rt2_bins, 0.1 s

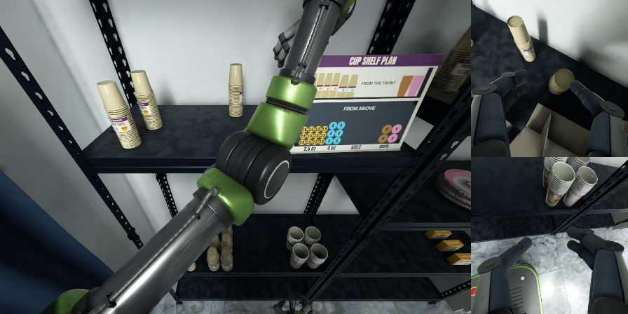R 309 -218 756, 60 -32 -73, -11 -94 32, 55, tips 0 -37 146, 12 35 146, -12 36 146. L 639 -150 1515, 56 30 -77, 44 -90 -2, 64, tips 0 41 145, 12 -40 146, -12 -40 146. Base. Head 0 38. Camera 119 -2 1597, 79 0 -62, 0 -100 0

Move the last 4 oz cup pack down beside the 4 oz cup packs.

0 128 128 128 128 128 128 142 128 128 128 128 128 128 128 128 128 129 124 127 125 135 124 125 128 128 128 128 128 128 128 128 128 128 128 128 128 128
